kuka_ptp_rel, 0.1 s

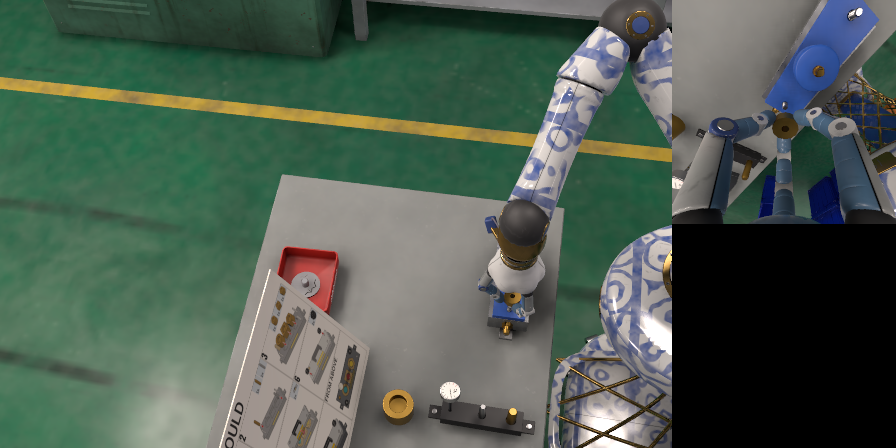R joints 53 55 76 134 -71 57 -112, 379 51 108, 0 0 -100, -100 -7 0, 23, tips 0 -19 146, 18 11 147, -16 9 146. Torso joints 581. Base. Camera 417 793 1558, 17 -50 -85, -98 -19 -9

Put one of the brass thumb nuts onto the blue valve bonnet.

PTP_REL {A1 -0.05, A2 0.00, A3 -0.12, A4 0.12, A5 -0.15, A6 -0.14, A7 0.16}
GRIP(8.4)
